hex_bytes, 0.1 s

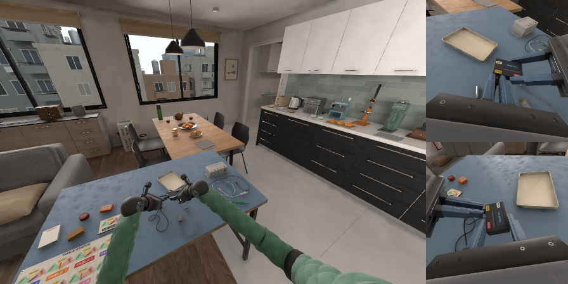R -220 645 597, -76 56 34, 41 0 91, 45. L -275 642 577, 33 57 75, 91 1 -41, 10. Camera 744, 0 45 89, 100 0 0

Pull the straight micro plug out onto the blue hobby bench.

800800800800800800AF57F07FF7E9800800800FF2
